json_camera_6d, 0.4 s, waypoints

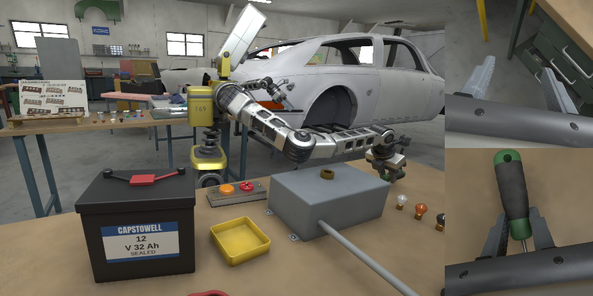R 617 109 859, 47 73 49, 40 32 -86, 28. L 399 -232 1338, 67 73 -11, -45 29 -85, 62. Base. Camera 426, 2 -94 -34
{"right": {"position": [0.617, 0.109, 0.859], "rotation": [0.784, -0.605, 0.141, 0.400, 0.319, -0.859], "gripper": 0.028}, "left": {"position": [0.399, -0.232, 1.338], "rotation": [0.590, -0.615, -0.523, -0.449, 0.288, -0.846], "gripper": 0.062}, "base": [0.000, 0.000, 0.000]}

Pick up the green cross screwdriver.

{"right": {"position": [0.553, -0.010, 0.947], "rotation": [0.507, -0.816, 0.277, 0.740, 0.247, -0.626], "gripper": 0.000}, "left": {"position": [0.398, -0.242, 1.296], "rotation": [0.445, -0.574, -0.688, -0.733, 0.208, -0.648], "gripper": 0.062}, "base": [0.000, 0.000, 0.000]}
